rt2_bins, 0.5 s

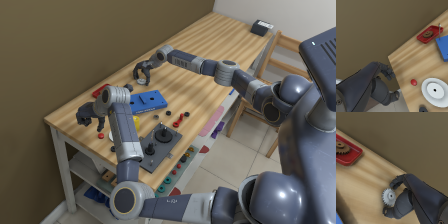R 721 -446 16, -1 0 -100, 96 -27 -1, 61, tips 15 9 125, 24 85 125, 6 85 125, -10 40 66, -22 39 60. L 663 21 106, 0 0 -100, -100 9 0, 39, tips 15 -20 124, 24 -73 125, 6 -74 125, -10 -40 66, -22 -39 59. Base. Camera 212 556 820, 24 -71 -66, -89 -43 15

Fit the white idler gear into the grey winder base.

0 128 128 127 128 128 128 117 128 131 128 128 124 128 128 124 128 128 128 128 128 128 128 128 128 128 128 128 128 153 128 128 128 128 128 128 128 128 128 128 128 128 128 128 128 128 128 128
